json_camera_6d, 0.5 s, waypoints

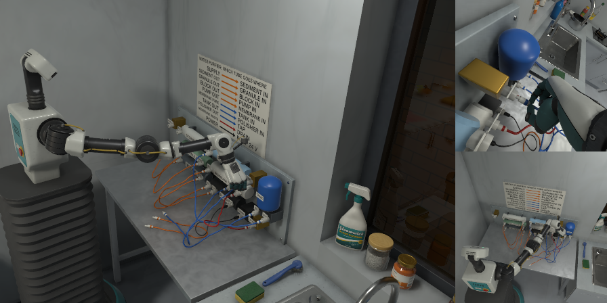R 46 159 1751, -1 74 67, 55 56 -62, 0, tips 16 37 108, 19 52 109, 7 45 63, -10 43 56, -22 42 51. Base. Camera 1970, 5 -90 -44
{"arm": {"position": [0.046, 0.159, 1.751], "rotation": [0.837, -0.363, 0.410, 0.547, 0.564, -0.619], "gripper": 0.000, "thumb": [0.016, 0.037, 0.108], "index": [0.019, 0.052, 0.109], "middle": [0.007, 0.045, 0.063], "ring": [-0.010, 0.043, 0.056], "little": [-0.022, 0.042, 0.051]}, "base": [0.000, 0.000, 0.000]}

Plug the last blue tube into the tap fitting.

{"arm": {"position": [0.052, 0.153, 1.751], "rotation": [0.834, -0.470, 0.290, 0.536, 0.563, -0.629], "gripper": 0.000, "thumb": [0.019, 0.051, 0.100], "index": [0.022, 0.041, 0.101], "middle": [0.007, 0.044, 0.063], "ring": [-0.010, 0.043, 0.056], "little": [-0.021, 0.042, 0.051]}, "base": [0.000, 0.000, -0.001]}
